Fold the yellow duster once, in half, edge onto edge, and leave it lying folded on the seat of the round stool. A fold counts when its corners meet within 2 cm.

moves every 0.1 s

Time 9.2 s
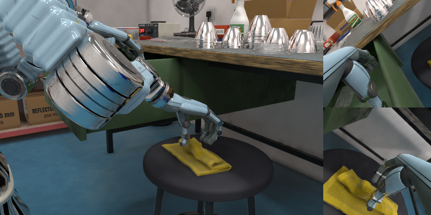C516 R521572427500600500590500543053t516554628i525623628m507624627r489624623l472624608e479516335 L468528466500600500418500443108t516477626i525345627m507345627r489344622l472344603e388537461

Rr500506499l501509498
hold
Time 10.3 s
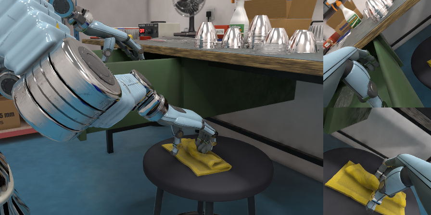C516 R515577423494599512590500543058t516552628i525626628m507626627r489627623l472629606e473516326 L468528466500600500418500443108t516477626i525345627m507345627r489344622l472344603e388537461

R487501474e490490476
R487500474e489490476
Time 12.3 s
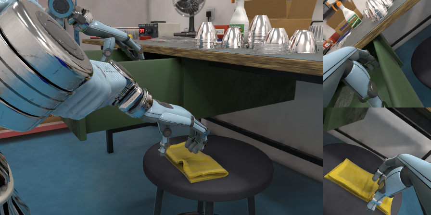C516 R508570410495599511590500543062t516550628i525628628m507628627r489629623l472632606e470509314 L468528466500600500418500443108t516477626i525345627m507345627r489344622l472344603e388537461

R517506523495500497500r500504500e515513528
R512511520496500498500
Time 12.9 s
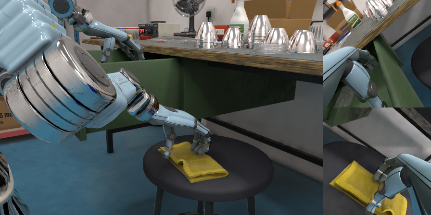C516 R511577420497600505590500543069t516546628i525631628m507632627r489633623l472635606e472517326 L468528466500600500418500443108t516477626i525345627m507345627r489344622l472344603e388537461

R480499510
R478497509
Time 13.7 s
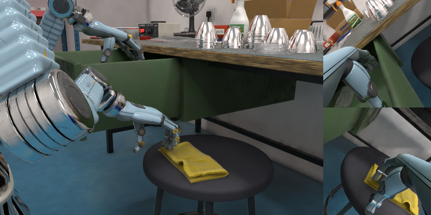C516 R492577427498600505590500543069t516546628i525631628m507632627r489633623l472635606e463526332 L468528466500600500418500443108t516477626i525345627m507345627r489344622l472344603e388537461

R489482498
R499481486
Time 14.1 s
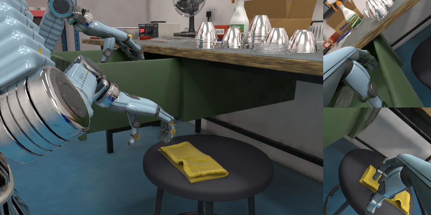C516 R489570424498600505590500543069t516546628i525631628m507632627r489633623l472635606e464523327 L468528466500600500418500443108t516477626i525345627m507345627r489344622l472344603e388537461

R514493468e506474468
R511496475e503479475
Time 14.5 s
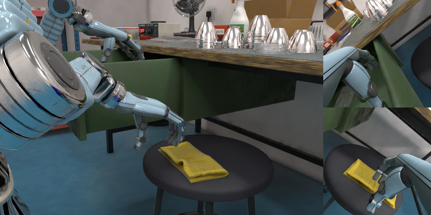C516 R495567411497600505590500543069t516546628i525631628m507632627r489633623l472635606e466514316 L468528466500600500418500443108t516477626i525345627m507345627r489344622l472344603e388537461

hold
hold
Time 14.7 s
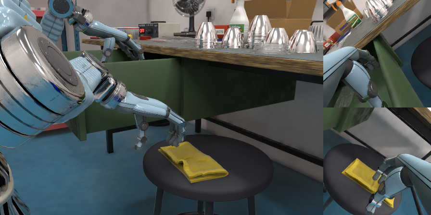C516 R495567411497600505590500543069t516546628i525631628m507632627r489633623l472635606e466513316 L468528466500600500418500443108t516477626i525345627m507345627r489344622l472344603e388537461

hold
R504501496501500500500
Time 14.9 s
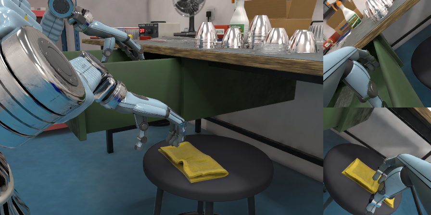C516 R495567411497600505590500543069t516546628i525631628m507632627r489633623l472635606e466513316 L468528466500600500418500443108t516477626i525345627m507345627r489344622l472344603e388537461

R508504492502500501500
R512507487502500501500
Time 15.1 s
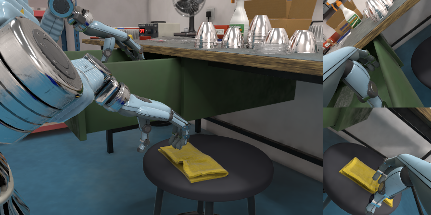C516 R497568408496600507590500543069t516546628i525631628m507632627r489633623l472635606e466511314 L468528466500600500418500443108t516477626i525345627m507345627r489344622l472344603e388537461

R515509485503500501500
R512512488
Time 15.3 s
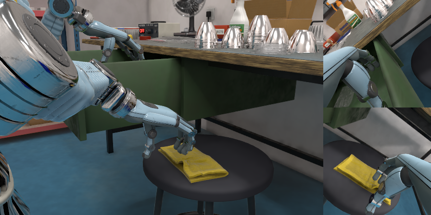C516 R500570406496600508590500543069t516546628i525631628m507632627r489633623l472635606e466508311 L468528466500600500418500443108t516477626i525345627m507345627r489344622l472344603e388537461

R508513493
R503514497501500500500i500501500
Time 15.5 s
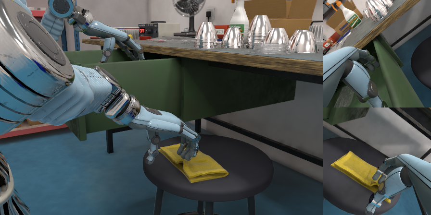C516 R502573404496599509590500543069t516546628i525631628m507632627r489633623l472635606e465508310 L468528466500600500418500443108t516477626i525345627m507345627r489344622l472344603e388537461

R500514499e497504502
R500513499
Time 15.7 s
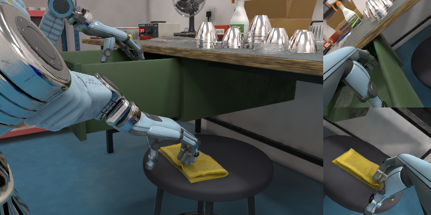C516 R502577404495599510590500543069t516546628i525632628m507632627r489633623l472635606e465509310 L468528466500600500418500443108t516477626i525345627m507345627r489344622l472344603e388537461

R501509500
R499499500
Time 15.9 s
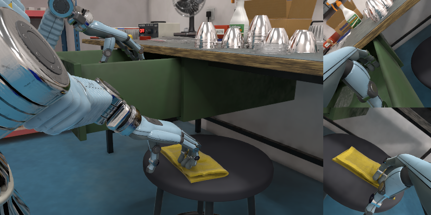C516 R502578404495599510590500543069t516546628i525632628m507632627r489633623l472635606e464510310 L468528466500600500418500443108t516477626i525345627m507345627r489344622l472344603e388537461

R499486500t500498500i500502500m500502500r500501500l500502500
R496475502498500499500
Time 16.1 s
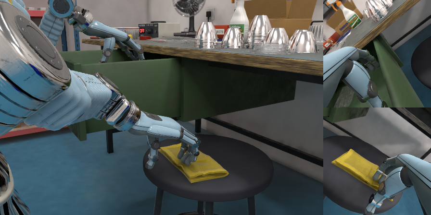C516 R502576404495599510590500543070t516546628i525632628m507632627r489633623l472636606e465509310 L468528466500600500418500443108t516477626i525345627m507345627r489344622l472344603e388537461

R491468504497500499500t500495500i500504500m500505501r500504500l500504500
R485465507495500498500m500504501l500503500e510498506
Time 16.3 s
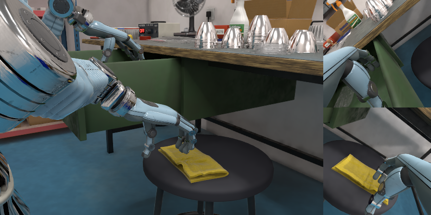C516 R500567405497600507590500543076t516543628i525635628m507635628r489635623l472639606e466507310 L468528466500600500418500443108t516477626i525345627m507345627r489344622l472344603e388537461

R482466508494500497500t500496500i499504500m500504500r500504500l500504500e510504512
R485474507495500498500
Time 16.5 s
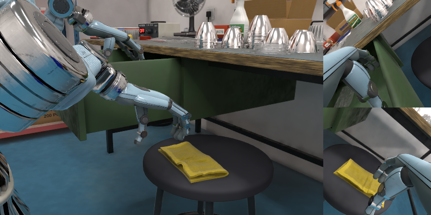C516 R496560406499600503590499543080t516541628i525637628m507637628r489637623l472641606e468508312 L468528466500600500418500443108t516477626i525345627m507345627r489344622l472344603e388537461

R490483504496500499500
R495492502
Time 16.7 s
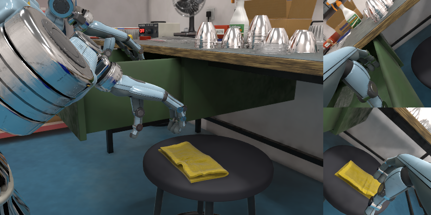C516 R494557407500600500590500543082t516540628i524638628m507638627r489638623l472642606e469509314 L468528466500600500418500443108t516477626i525345627m507345627r489344622l472344603e388537461

R498497501
hold
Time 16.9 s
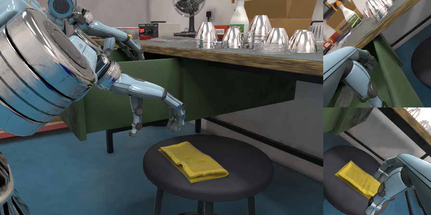C516 R494557407500600500590500543082t516540628i524638628m507638627r489638623l472642606e469510315 L468528466500600500418500443108t516477626i525345627m507345627r489344622l472344603e388537461

hold
hold
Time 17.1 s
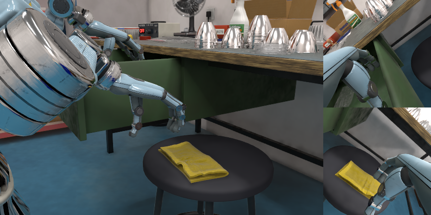C516 R494557407500600500590500543082t516540628i524638628m507638627r489638623l472642606e469510315 L468528466500600500418500443108t516477626i525345627m507345627r489344622l472344603e388537461

hold
hold
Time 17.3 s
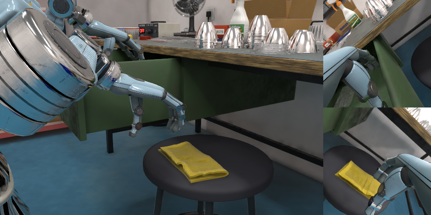C516 R494557407500600500590500543082t516540628i524638628m507638627r489638623l472642606e469510315 L468528466500600500418500443108t516477626i525345627m507345627r489344622l472344603e388537461

hold
hold
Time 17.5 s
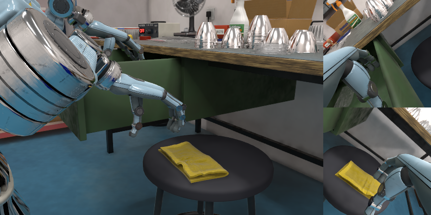C516 R494557407500600500590500543082t516540628i524638628m507638627r489638623l472642606e469510315 L468528466500600500418500443108t516477626i525345627m507345627r489344622l472344603e388537461

done
